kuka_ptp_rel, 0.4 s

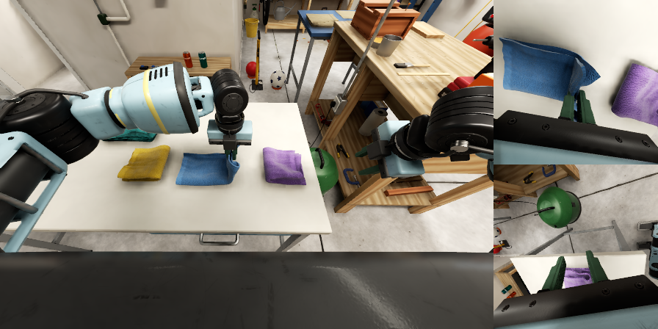R joints 122 72 -95 133 -105 80 -28, 437 -307 950, 33 0 -94, -94 0 -33, 39. L joints 112 18 -89 92 85 -92 75, 501 48 902, 0 5 -100, 1 -100 -5, 7. Torso joints 408. Base. Head 0 55. Camera 185 0 1302, 57 0 -82, 0 -100 0

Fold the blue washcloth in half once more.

R: PTP_REL {A1 -0.06, A2 0.00, A3 0.04, A4 -0.03, A5 -0.01, A6 0.00, A7 -0.02}
L: PTP_REL {A1 -2.93, A2 14.38, A3 6.17, A4 9.05, A5 2.65, A6 6.37, A7 -5.93}
L: GRIP(7.4)
